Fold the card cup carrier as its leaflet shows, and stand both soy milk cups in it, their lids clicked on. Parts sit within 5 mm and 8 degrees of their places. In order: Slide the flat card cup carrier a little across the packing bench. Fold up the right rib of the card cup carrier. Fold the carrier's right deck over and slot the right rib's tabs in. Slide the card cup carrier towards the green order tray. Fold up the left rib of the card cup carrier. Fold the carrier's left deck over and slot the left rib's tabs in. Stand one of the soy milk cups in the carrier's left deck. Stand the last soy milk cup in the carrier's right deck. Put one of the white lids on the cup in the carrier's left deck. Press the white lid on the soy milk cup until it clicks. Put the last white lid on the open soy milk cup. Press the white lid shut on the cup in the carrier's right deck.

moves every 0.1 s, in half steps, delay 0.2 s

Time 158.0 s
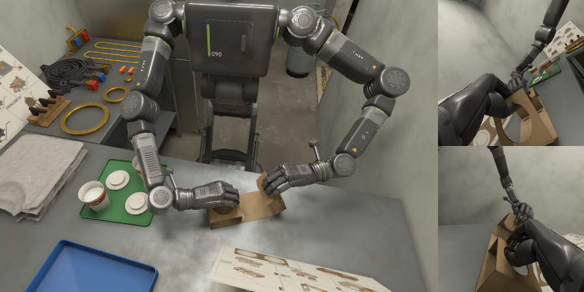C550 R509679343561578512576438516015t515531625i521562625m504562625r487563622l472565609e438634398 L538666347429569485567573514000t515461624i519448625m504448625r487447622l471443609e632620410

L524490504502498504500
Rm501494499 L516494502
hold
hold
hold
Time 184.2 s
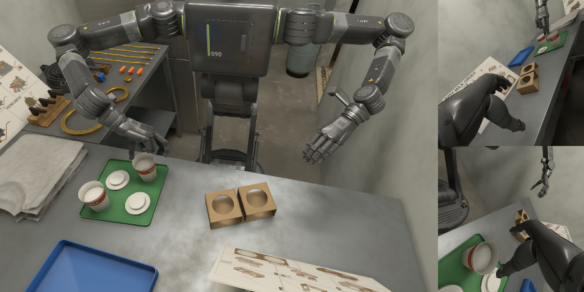C550 R441657374506595468599498513092t515493624i523598627m506601626r490540566l479539560e376601448 L576655370468591476573541555090t515505624i521401625m504401625r487401622l473404606e648600457

R488500505
hold
hold
hold
hold
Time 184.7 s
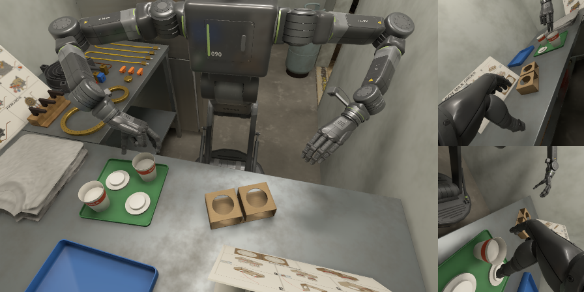C550 R437657376504594466599500513092t515493624i523598627m506601626r490540566l479539560e375600453 L576655369468591476573541555090t515505624i521401625m504401625r487401622l473404606e648600457

hold
R500500496
hold
R500500496
hold
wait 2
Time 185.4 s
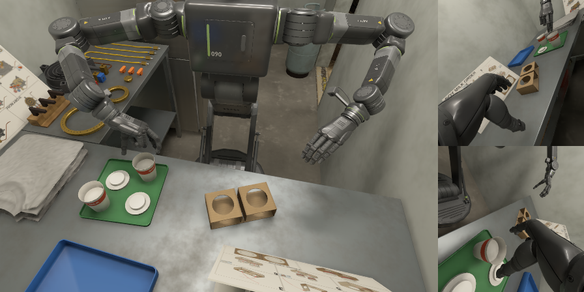C550 R437657375504594466599500513092t515493624i523599626m506601626r490540566l479539560e375601452 L576655370468591476573540555090t515505624i521401625m504401625r487401622l473404606e648600457

R498508498
R498518496
R500538496
R500552496
R498552496
R498542498
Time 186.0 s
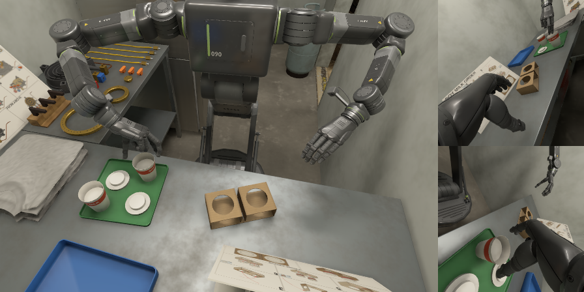C550 R437665375505594466599500513093t515493624i523599626m506601626r490540566l479539560e376603451 L576655370468591476573541555090t515505624i521401625m504401625r487401622l473404606e648600457

R500528500
R500516500
hold
hold
hold
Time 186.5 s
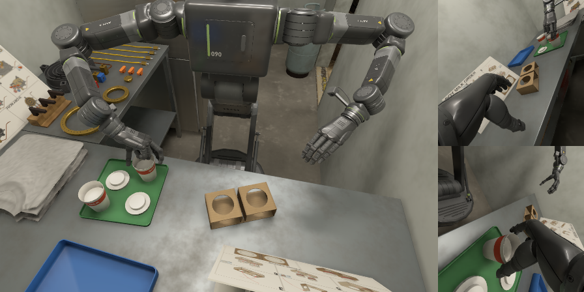C550 R437672375504594466599500513093t515493624i523599626m506601626r490540566l479539560e376605450 L576655370468591476573540555090t515505624i521401625m504401625r487401622l473404606e648600457

Rt500504500i501500499m500496500
Ri501500499
Rt500504500i500501499m500496500
Rt500504500m500496500
Rt500504500i500504498m500496500
Rt500504500i501505498m500496500
Rt500504500i501509498m500495500
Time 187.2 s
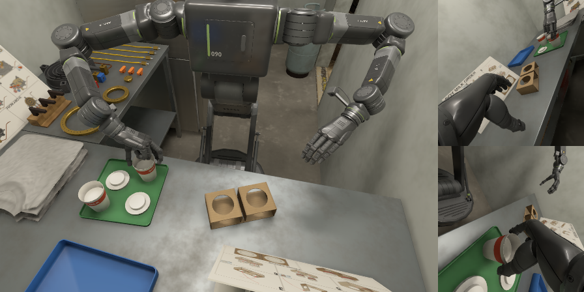C550 R437672375504594466599500513081t515499625i523595627m506595626r490540566l479539560e376605450 L576655370468591476573540555090t515505624i521401625m504401625r487401622l473404606e648600457

Rt500504500m500495500
Rt500503500m500495500
Rt500503500m500495500
Rt500503500m500495500
Rt500499500m500500499
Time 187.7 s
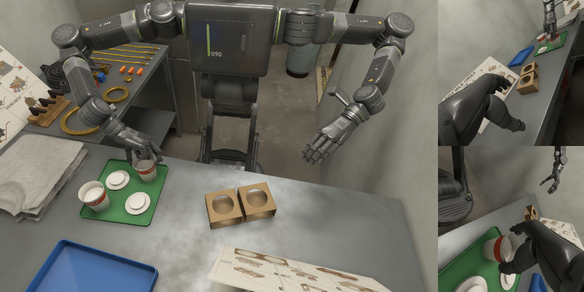C550 R437672375504594466599500513076t515504625i524602626m506588626r490540566l479539560e376605450 L576655370468591476573540555090t515505624i521401625m504401625r487401622l473404606e648600457

Rt500504500i500499500m500498499
Rt500509500i500497501m500496499r500500497l500500498
Rt500512500i500497501m500494500l501500497
Rt500510500r500500497
Ri500498500m500492499r500500497l501501497
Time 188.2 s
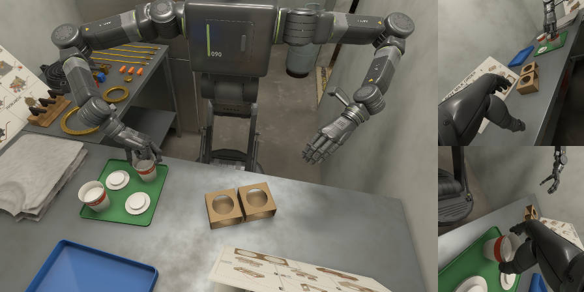C550 R437672375504594466599500513071t516506625i524598627m506587625r490540564l479539558e376605450 L576655370468591476573540555090t515505624i521401625m504401625r487401622l473404606e648600457

R500494500m500491499
R500484500r500500497l500500498
R500468498t499509500m500491499r500501497l500500498
R508454495
R520440494i500499500r500501498l500501498
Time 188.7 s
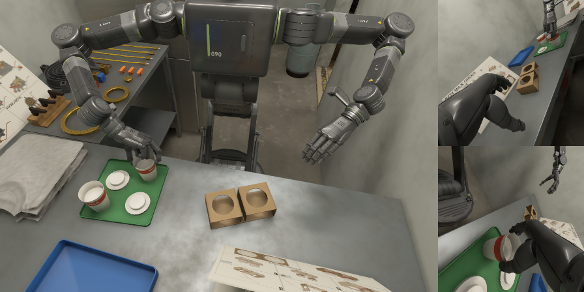C550 R437670375504594466599500513069t516507625i524596627m506587625r490540560l479540554e376604451 L576655369468591476573540555090t515505624i521401625m504401625r487401622l473404606e648600457

R537440488e504486478
R555450482e508488461
R574464475t499510499m500491499r500501499l500501499
R588480471500502500500
R595490468500504500500
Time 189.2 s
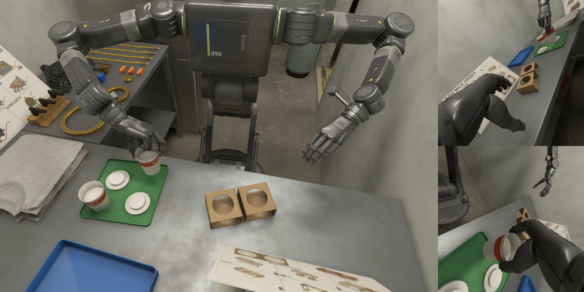C550 R446656372504594466599500513069t516507625i524595627m506587625r490541557l478541552e378602443 L576655370468591476573540555090t515505624i521401625m504401625r487401622l473404606e648600457

R599496468r500501499
R600498470500502500500e544502415
R598498470500504500500
R597496468
R600498470500504498500
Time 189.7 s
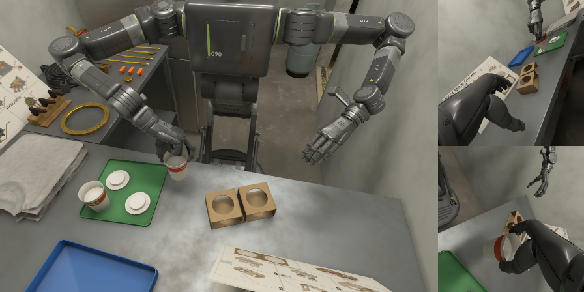C550 R472655364503594466599501510068t516508624i524595627m506587625r490543556l478542551e389604421 L576655369468591476573540555090t515505624i521401625m504401625r487401622l473404606e648600457

R596498470
R598498470498502500500
R596496470498502500500e576496436
R596498470498504498500e581496442
R592498471e581500450
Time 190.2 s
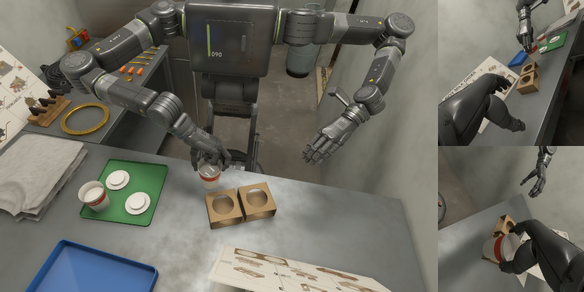C550 R499655355502594466600501507068t516508624i524595627m506587625r490543556l478542551e408605401 L576655369468591476573540555090t515505624i521401625m504401625r487401622l473404606e648600457

R586502475500502500500e578506458
R574502477e571504467
R566504479e566504473
R553504485498502498500e554502480
R539504490
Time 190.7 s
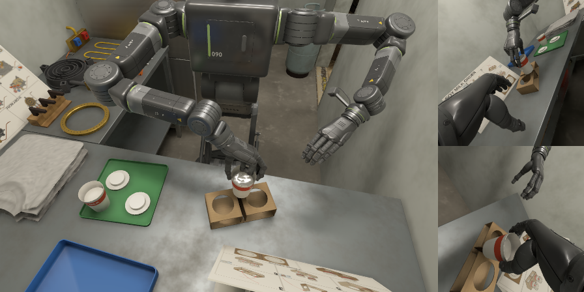C550 R522656348501594466600501505068t516508624i524595627m506587625r490543556l478542551e428606390 L576655369468591476573540555090t515505624i521401625m504401625r487401622l473404606e648600457

R525502491
R514500497
R506498499
R502498500
hold
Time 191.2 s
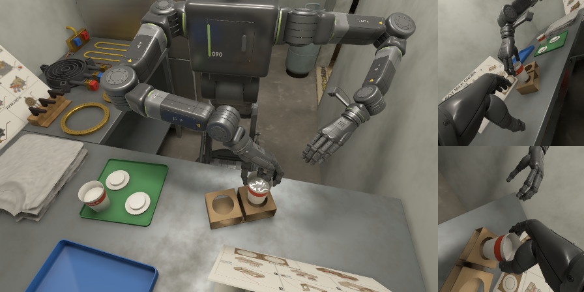C550 R531657345501594466600500504068t516508624i524595627m506587625r490543556l478542551e435606388 L576655369468591476573540555090t515505624i521401625m504401625r487401622l473404606e648600456

hold
hold
hold
hold
R496496502
